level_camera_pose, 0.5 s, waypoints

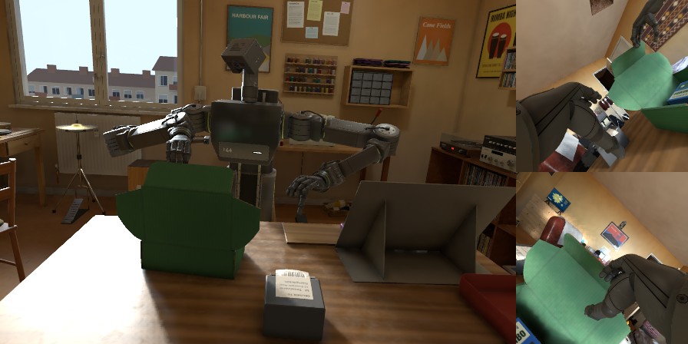R -183 237 898, 10 82 -56, 12 -57 -81, 54, tips 13 5 104, 17 72 105, 3 73 105, -11 73 102, -23 75 91. L 122 322 930, -45 67 -59, 40 74 53, 81, tips 13 11 103, 17 -89 104, 3 -90 105, -11 -90 102, -24 -88 86. Base. Camera 494, 1 25 97, 100 -6 0
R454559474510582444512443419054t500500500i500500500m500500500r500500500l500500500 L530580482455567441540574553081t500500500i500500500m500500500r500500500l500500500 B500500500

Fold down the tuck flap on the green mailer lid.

R462552461499598480506480402024t501525497i500488499m500492499r500497500l500496500 L530581483455567441540574553081l500501500
